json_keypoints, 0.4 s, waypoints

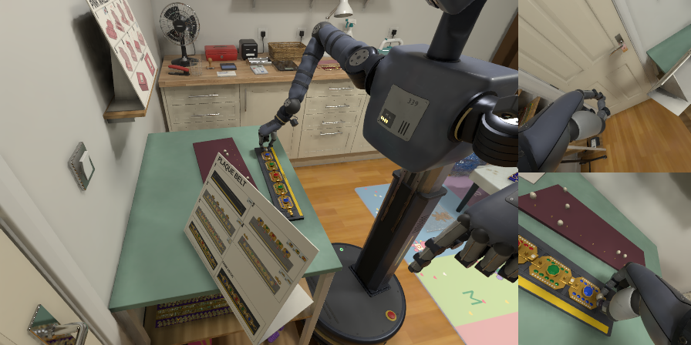R 293 -470 41, 0 0 -100, 98 -17 0, 0, tips 15 40 124, 15 62 125, 6 45 63, -10 43 56, -22 42 51. L 397 384 414, 0 0 -100, -100 0 0, 0, tips 33 -78 94, 28 -110 121, 5 -40 64, -10 -38 59, -22 -37 55. Base. Camera 729 474 718, -31 -72 -62, -93 37 3
{"right": {"points": [293.6, -469.3, 161.3, 283.6, -468.0, 41.3, 303.3, -471.5, 41.3], "thumb": [15.2, 39.8, 123.5], "index": [15.4, 61.9, 124.9], "middle": [6.4, 45.1, 63.0], "ring": [-10.2, 43.3, 55.8], "little": [-22.0, 41.5, 51.2]}, "left": {"points": [396.9, 383.8, 533.7, 387.2, 384.2, 413.7, 407.2, 384.2, 413.7], "thumb": [32.7, -78.3, 94.5], "index": [28.4, -109.7, 121.5], "middle": [5.4, -40.0, 64.3], "ring": [-9.8, -37.9, 58.5], "little": [-22.2, -37.2, 54.6]}, "base": [0.0, 0.0, 0.000]}

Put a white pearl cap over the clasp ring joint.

{"right": {"points": [293.8, -469.2, 155.8, 283.9, -468.0, 35.8, 303.6, -471.5, 35.8], "thumb": [16.0, 48.6, 120.4], "index": [16.6, 52.0, 121.9], "middle": [6.4, 45.2, 63.1], "ring": [-10.5, 42.8, 55.9], "little": [-21.4, 40.9, 51.8]}, "left": {"points": [397.0, 383.9, 533.6, 387.4, 384.3, 413.6, 407.4, 384.2, 413.7], "thumb": [33.1, -77.8, 94.5], "index": [28.3, -108.9, 121.6], "middle": [5.7, -40.0, 64.6], "ring": [-9.9, -38.0, 58.5], "little": [-21.7, -37.3, 55.4]}, "base": [0.0, -0.1, 0.000]}
